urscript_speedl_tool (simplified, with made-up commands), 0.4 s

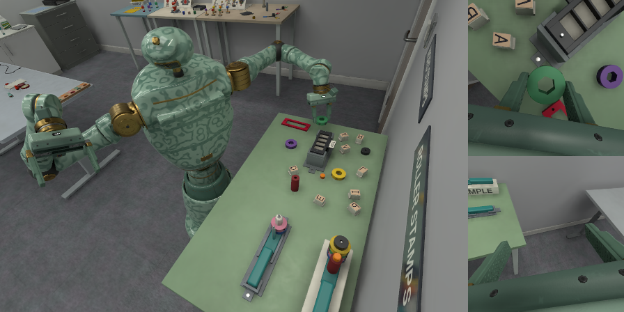R -467 419 410, 45 49 -75, -64 -40 -65, 110. L 307 710 901, 5 94 -34, -99 0 -12, 51. Base. Camera 805, -9 70 71, 99 12 0

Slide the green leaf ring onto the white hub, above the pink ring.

right: speedl(in_tool([0.000, 0.000, 0.000, 0.00, 0.00, 0.00]), a=5)
right: rq_move(0)
left: speedl(in_tool([0.169, 0.113, 0.009, 0.00, 0.01, -0.03]), a=5)
left: rq_move(146)
set_base([0.000, 0.000, 0.000])
